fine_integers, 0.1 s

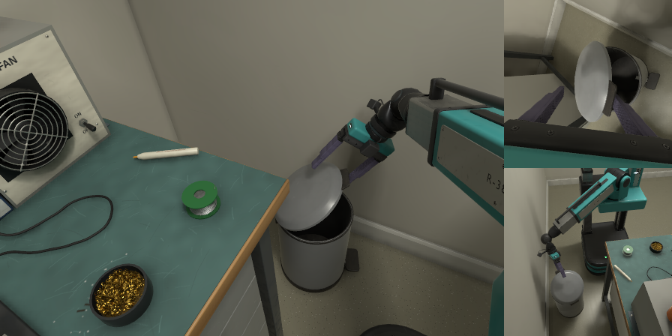R 469 -448 525, 52 25 -82, -75 -32 -58, 103. Camera 282 174 1192, 43 -57 -70, -86 -50 -11
46905,-44843,52484,-21608,14151,-4296,10345

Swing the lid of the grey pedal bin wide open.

50607,-43247,56339,-21695,14238,-4301,10302
